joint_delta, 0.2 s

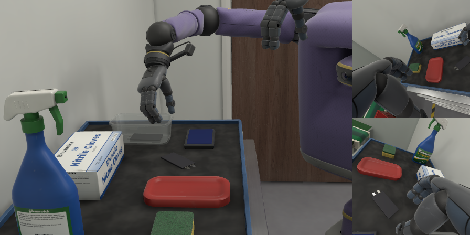R joints 105 56 -99 87 100 -52 16, 590 -290 1062, -10 23 -97, 95 31 -3, 50, tips 16 7 106, 26 73 106, 7 73 106. L joints 123 8 -80 91 81 -99 81, 468 -28 1249, 0 0 -100, -100 0 0, 83, tips 17 11 104, 26 -92 107, 7 -92 107. Torso joints 352. Camera 1153 491 1391, -57 -75 -34, -78 62 -5

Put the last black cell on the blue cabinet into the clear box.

R528450433576287504776501t500500500i500500500m500500500 L501499500499500500500500
